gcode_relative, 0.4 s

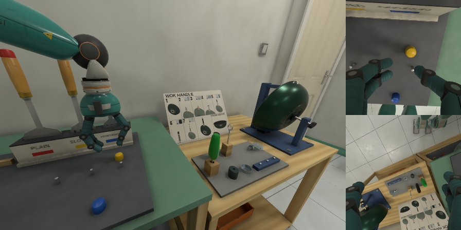R 329 -296 455, -1 0 -100, 0 100 0, 126, tips 0 -75 146, 12 74 147, -12 74 147. L 490 186 87, -1 0 -100, 36 -93 -1, 35, tips 0 27 145, 12 -25 147, -12 -25 147. Base. Camera 201 0 282, 94 0 -35, 0 -100 0

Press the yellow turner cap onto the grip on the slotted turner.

T2 G91 G1 X17.1 Y-8.1 Z-13.0
